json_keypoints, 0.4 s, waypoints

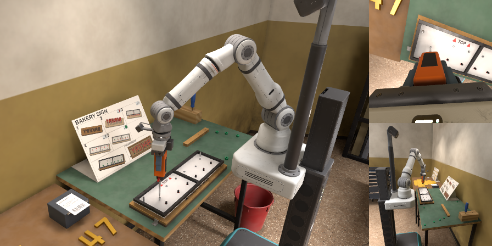R 324 500 1032, 0 0 -100, 42 -91 0, 42. Base. Camera -340 1349 1762, 49 -74 -45, -82 -58 6
{"arm": {"points": [324.0, 499.9, 1152.4, 311.0, 528.5, 1032.6, 336.8, 472.2, 1032.3]}, "base": [0.0, 0.0, 0.000]}

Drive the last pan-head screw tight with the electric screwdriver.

{"arm": {"points": [322.2, 498.0, 1142.0, 311.4, 522.1, 1022.1, 333.0, 474.9, 1021.9]}, "base": [0.0, 0.1, 0.000]}
